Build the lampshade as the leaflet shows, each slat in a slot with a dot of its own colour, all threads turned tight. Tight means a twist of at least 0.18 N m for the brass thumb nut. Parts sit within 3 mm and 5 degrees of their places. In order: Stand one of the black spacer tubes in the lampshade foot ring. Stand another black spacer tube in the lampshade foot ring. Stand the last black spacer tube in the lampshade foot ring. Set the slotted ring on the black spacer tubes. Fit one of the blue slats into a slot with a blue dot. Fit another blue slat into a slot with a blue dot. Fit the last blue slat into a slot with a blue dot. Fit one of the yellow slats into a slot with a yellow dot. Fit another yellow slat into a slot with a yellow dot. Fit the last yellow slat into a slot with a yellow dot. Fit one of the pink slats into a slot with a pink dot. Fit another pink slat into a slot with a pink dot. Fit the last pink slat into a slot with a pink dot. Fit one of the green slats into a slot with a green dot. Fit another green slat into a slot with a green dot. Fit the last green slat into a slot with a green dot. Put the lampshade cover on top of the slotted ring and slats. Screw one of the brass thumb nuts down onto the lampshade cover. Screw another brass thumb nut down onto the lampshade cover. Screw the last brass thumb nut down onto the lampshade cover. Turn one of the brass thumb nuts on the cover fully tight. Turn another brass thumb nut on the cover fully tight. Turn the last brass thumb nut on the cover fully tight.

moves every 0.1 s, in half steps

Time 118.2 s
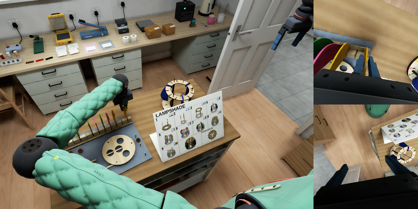C549 R648607438500600500405500469110e754574371 L456710425500600500588500548015e415625307

hold
L501498497500500500486
hold
hold
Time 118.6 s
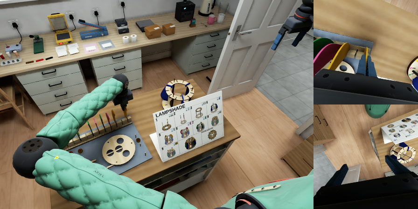C549 R648607438500600500405500469110e754574371 L456710425500600500588500548003e415625307

hold
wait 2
L499476498
L499452498
Re488496512 L501426497e503474505
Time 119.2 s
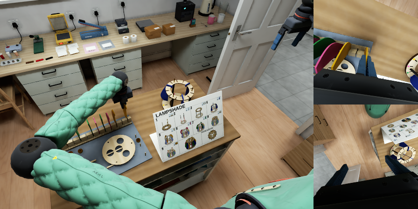C549 R648607438500600500405500469110e754574371 L456704425500600500588500548003e414624307

L500414496e503470505
L501394497e503460503
L501388497e505462506
L501378497e507464510
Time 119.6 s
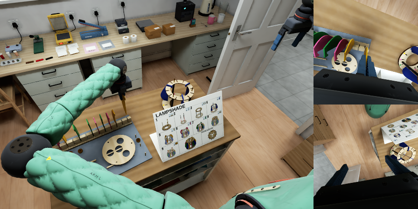C549 R649607438500600500405500469110e754575371 L456683424500600501588500548003e414616305

L503372501e509460514
L511382506500494500500e514456520
L528396513500486500500
L555432529500466500500
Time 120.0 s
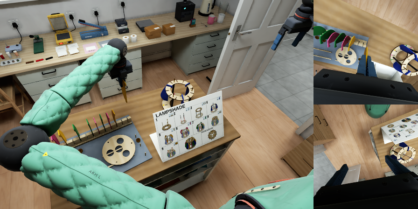C549 R648607438500600500405500469110e754575371 L460660427500600501584500554003e415607306

L579468543500446500500
L595494553500432500500e545488594
L601502557500430500500e553482597
L602504554499432498500e558484597
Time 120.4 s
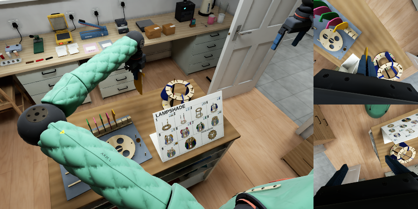C549 R648608439500600500405500469110e754574371 L479659438499600500550500586003e423602321

L601502552499432498500
L599500551500432500500
L597506552502434499500e566498591
L588520547502438499500e565502584
